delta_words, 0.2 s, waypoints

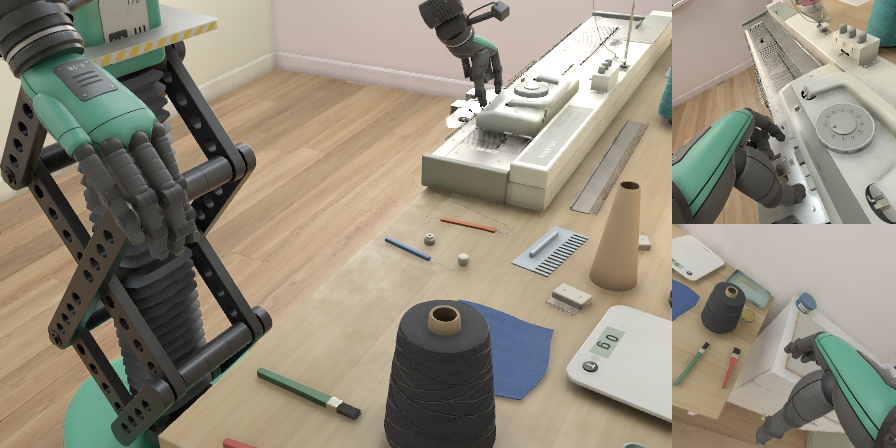R -180 298 548, 0 100 0, 79 0 -61, 96, tips 15 -12 123, 21 106 124, 4 106 125, -13 107 122, -28 104 102. L 286 513 1384, 22 97 -14, -52 0 -85, 42, tips 15 -8 124, 15 -86 125, 6 -44 74, -10 -40 66, -21 -39 59. Camera 586, -2 50 87, 100 4 0

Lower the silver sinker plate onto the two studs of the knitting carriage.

R right 1 tipaway 0 L left 1 down 2 tipaway 0 open 1t499500500i500500500m500500500r500500500l501500500
